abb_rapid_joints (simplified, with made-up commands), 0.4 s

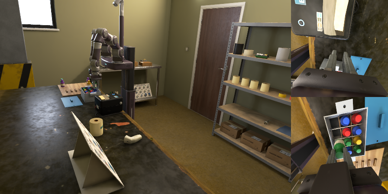R joints -53 50 4 107 -2 19 -34, 300 121 1073, 1 -1 -100, 100 -4 1, 25. L joints 35 41 14 110 -1 16 -125, 358 397 1081, 0 0 -100, 100 -1 0, 22. Torso joints 950. Base. Camera 833 2115 1622, -48 -81 -33, -87 49 5
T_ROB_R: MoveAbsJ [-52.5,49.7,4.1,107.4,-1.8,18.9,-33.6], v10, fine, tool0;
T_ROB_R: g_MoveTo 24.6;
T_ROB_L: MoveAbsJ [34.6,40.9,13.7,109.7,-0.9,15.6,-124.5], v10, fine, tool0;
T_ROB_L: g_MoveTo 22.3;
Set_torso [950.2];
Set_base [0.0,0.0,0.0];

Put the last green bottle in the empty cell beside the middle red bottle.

T_ROB_R: MoveAbsJ [-55.8,51.7,2.9,103.1,-0.5,22.0,-31.6], v80, fine, tool0;
T_ROB_R: g_MoveTo 0.0;
T_ROB_L: MoveAbsJ [34.5,40.9,13.7,109.7,-0.8,15.7,-124.5], v10, fine, tool0;
